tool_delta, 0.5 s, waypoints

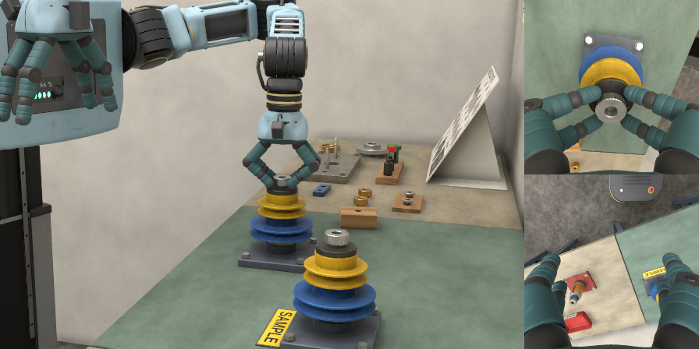R -242 130 885, 0 100 0, 57 0 82, 112, tips 19 -66 131, 19 66 131, -19 66 131, -19 -66 131. L 38 315 1230, -1 100 0, -99 -1 15, 21, tips 19 20 115, 19 -18 114, -19 -17 114, -19 18 114. Base. Camera 1302, 0 23 97, 100 -1 0

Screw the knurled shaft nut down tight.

R500499500500500500500 L500500419500500501539t500519505i500479506m500478506r500520506
